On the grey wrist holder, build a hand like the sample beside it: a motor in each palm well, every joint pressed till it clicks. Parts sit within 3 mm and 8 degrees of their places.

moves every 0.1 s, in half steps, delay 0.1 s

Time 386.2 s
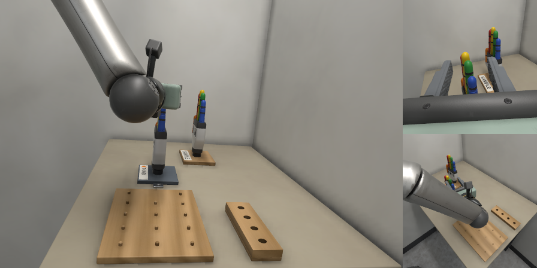C512 R479514425507501600600500493074e414449386

R493478405e484500428
R496486427e486502436
R496494456e494504462
R498500482
hold
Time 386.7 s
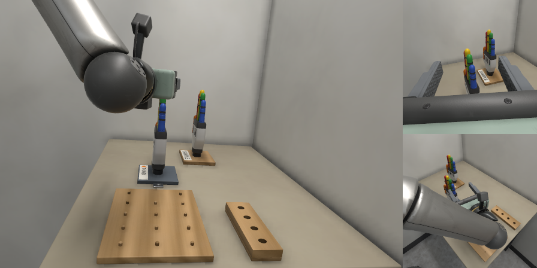C512 R478509406507501600600500493080e411449373

R500500500
hold
hold
hold
hold
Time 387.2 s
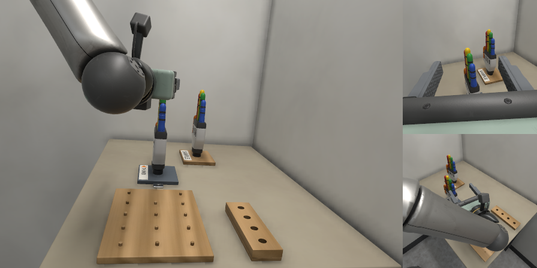C512 R478509405507501600600500493080e411449373

hold
hold
hold
hold
hold
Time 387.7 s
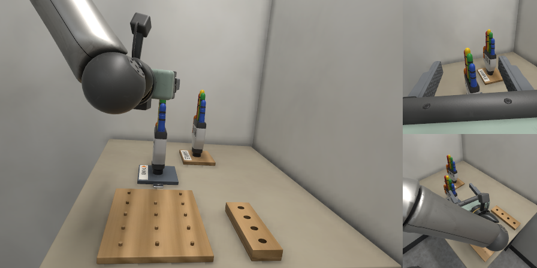C512 R478509405507501600600500493080e411449373

done
